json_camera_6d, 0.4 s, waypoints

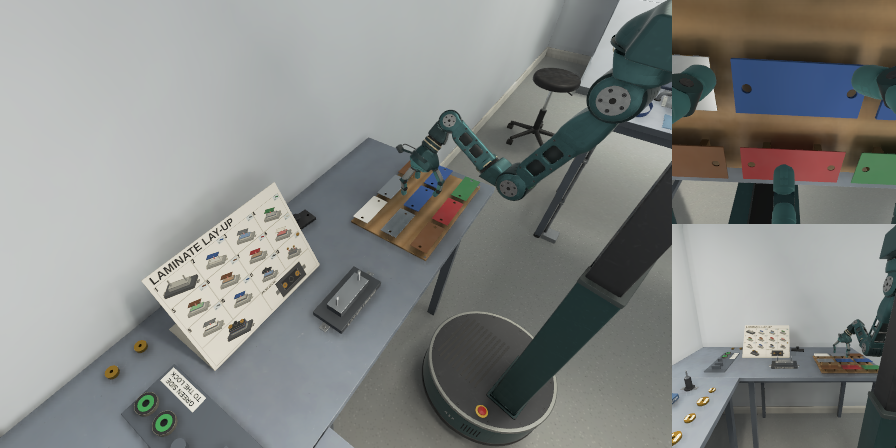R 286 -130 1299, 0 70 72, 90 -31 31, 103, tips 0 -60 152, 52 30 152, -52 30 152. Base. Camera 934, -1 -69 -72
{"arm": {"position": [0.286, -0.130, 1.299], "rotation": [-0.436, -0.647, 0.626, 0.900, -0.311, 0.306], "gripper": 0.103, "thumb": [0.000, -0.060, 0.152], "index": [0.052, 0.030, 0.152], "middle": [-0.052, 0.030, 0.152]}, "base": [0.000, 0.000, 0.000]}

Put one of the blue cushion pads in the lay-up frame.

{"arm": {"position": [0.290, -0.128, 1.323], "rotation": [-0.390, -0.660, 0.642, 0.921, -0.286, 0.265], "gripper": 0.103, "thumb": [0.000, -0.059, 0.152], "index": [0.052, 0.030, 0.152], "middle": [-0.052, 0.030, 0.152]}, "base": [0.000, 0.000, 0.000]}
